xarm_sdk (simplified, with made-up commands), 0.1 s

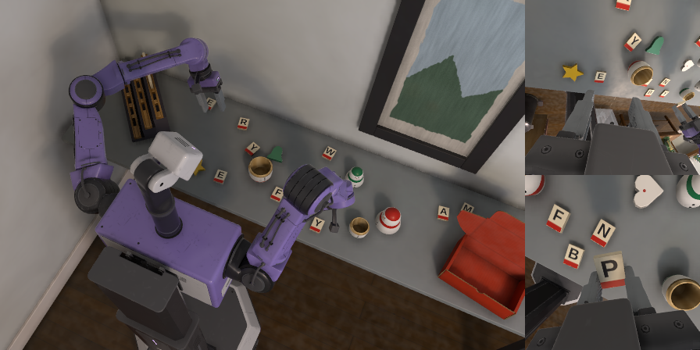R 411 -313 111, 18 21 -96, 61 -79 -5, 35. L 535 134 242, -18 -35 -92, 23 -92 31, 52. Base. Camera -309 -397 1595, 44 18 -88, 41 -91 2
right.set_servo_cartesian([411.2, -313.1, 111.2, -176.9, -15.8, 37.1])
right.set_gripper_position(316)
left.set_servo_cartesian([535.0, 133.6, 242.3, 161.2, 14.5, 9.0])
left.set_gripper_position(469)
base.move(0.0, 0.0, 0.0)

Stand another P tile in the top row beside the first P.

right.set_servo_cartesian([420.6, -249.0, 114.9, -177.5, -18.8, 43.8])
right.set_gripper_position(226)
left.set_servo_cartesian([521.9, 76.6, 226.7, 162.0, 22.6, 18.3])
